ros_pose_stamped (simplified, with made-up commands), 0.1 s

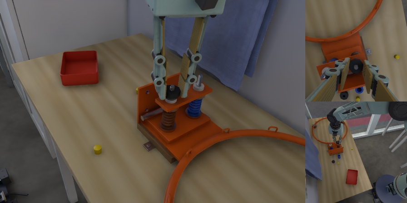R 689 671 163, 0 1 -100, -42 -91 0, 34. Camera 1007 359 465, -61 50 -62, 60 80 5
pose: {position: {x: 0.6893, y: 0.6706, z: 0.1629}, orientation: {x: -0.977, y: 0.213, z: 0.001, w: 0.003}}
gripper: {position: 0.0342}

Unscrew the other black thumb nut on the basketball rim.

pose: {position: {x: 0.6891, y: 0.6707, z: 0.1658}, orientation: {x: -0.999, y: 0.040, z: -0.001, w: -0.001}}
gripper: {position: 0.0268}
